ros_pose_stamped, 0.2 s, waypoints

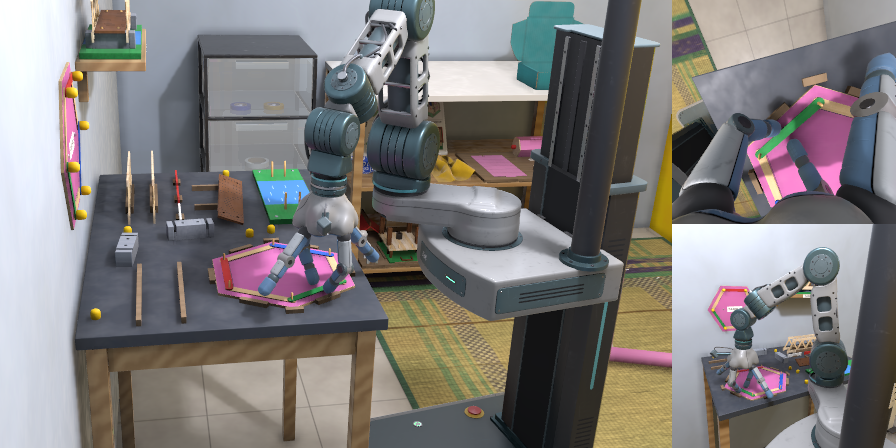R 438 99 806, 4 2 -100, 37 -93 0, 19, tips 0 -19 157, 123 0 139, 0 19 157, -124 0 138. Camera 903 1321 1442, -34 -86 -38, -93 35 4
pose: {position: {x: 0.4381, y: 0.0987, z: 0.8062}, orientation: {x: -0.982, y: -0.190, z: -0.022, w: 0.004}}
gripper: {position: 0.0188}
thumb: {thumb_x: 0.0000, thumb_y: -0.0191, thumb_z: 0.1571}
index: {index_x: 0.1234, index_y: 0.0000, index_z: 0.1388}
middle: {middle_x: 0.0000, middle_y: 0.0187, middle_z: 0.1572}
ring: {ring_x: -0.1241, ring_y: 0.0000, ring_z: 0.1380}

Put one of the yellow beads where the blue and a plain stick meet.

pose: {position: {x: 0.4375, y: 0.0988, z: 0.8162}, orientation: {x: -0.981, y: -0.195, z: -0.018, w: 0.005}}
gripper: {position: 0.0185}
thumb: {thumb_x: 0.0000, thumb_y: -0.0186, thumb_z: 0.1572}
index: {index_x: 0.1242, index_y: 0.0000, index_z: 0.1387}
middle: {middle_x: 0.0000, middle_y: 0.0186, middle_z: 0.1572}
